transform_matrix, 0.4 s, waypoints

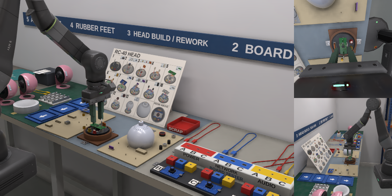R 401 -224 81, 0 0 -100, -99 16 0, 29. Base. Camera -630 -959 596, 84 43 -33, 45 -89 1
matrix: -0.164 -0.986 -0.001 0.401 -0.986 0.164 0.002 -0.224 -0.002 0.001 -1.000 0.081; gripper: 0.029
base: 0.000 0.000 0.000

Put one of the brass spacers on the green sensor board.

matrix: 0.463 -0.886 -0.001 0.416 -0.886 -0.463 0.001 -0.175 -0.001 0.001 -1.000 0.111; gripper: 0.022
